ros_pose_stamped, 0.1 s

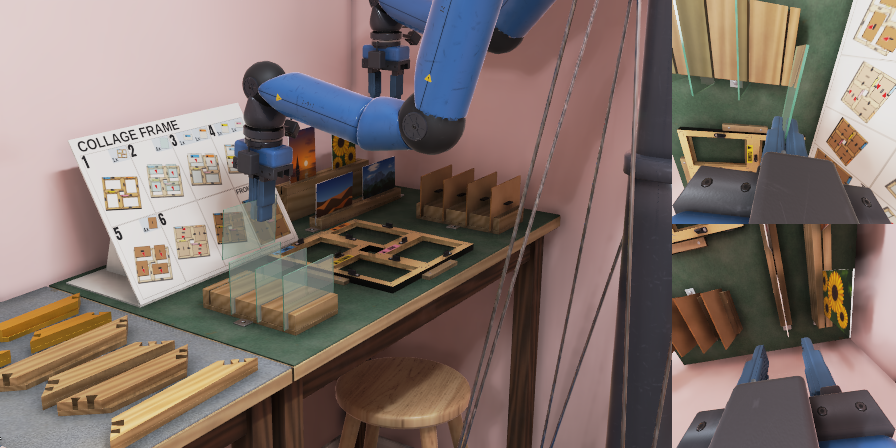R 627 -348 229, 1 0 -100, 100 0 1, 43. L 508 214 134, 8 0 -100, 100 -6 8, 6. Base. Camera -549 1426 614, 57 -77 -30, -81 -59 -1
right_pose: {position: {x: 0.6271, y: -0.3484, z: 0.2290}, orientation: {x: 0.707, y: 0.707, z: 0.001, w: 0.002}}
right_gripper: {position: 0.0433}
left_pose: {position: {x: 0.5084, y: 0.2137, z: 0.1336}, orientation: {x: 0.728, y: 0.685, z: 0.030, w: 0.025}}
left_gripper: {position: 0.0057}
base: {forward: 0.0000, left: 0.0000, turn_left: 0.000}

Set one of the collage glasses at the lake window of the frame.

right_pose: {position: {x: 0.6271, y: -0.3487, z: 0.2289}, orientation: {x: 0.707, y: 0.707, z: 0.002, w: 0.002}}
left_pose: {position: {x: 0.5118, y: 0.1561, z: 0.1301}, orientation: {x: 0.743, y: 0.664, z: 0.051, w: 0.059}}
left_gripper: {position: 0.0001}
base: {forward: 0.0000, left: -0.0001, turn_left: 0.000}
